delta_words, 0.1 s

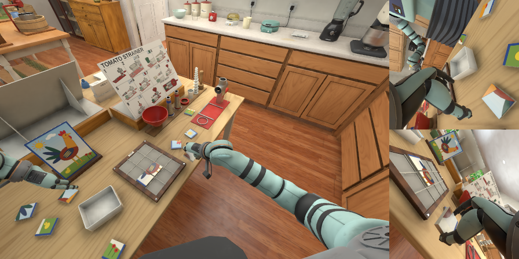R -7 568 395, -8 94 34, -84 -24 49, 32, tips 13 8 104, 12 68 105, 5 37 53. L -455 550 247, 10 94 33, -96 0 27, 46, tips 13 1 105, 13 -79 106, 5 -37 62. Base. Camera 645, 1 72 69, 100 -1 0

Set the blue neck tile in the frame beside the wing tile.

R right 0 close 15t501512499i501489499m500500500 L left 30 down 20 near 7 ccw 2 open 1t500500500i500500500m500500500 B500500500
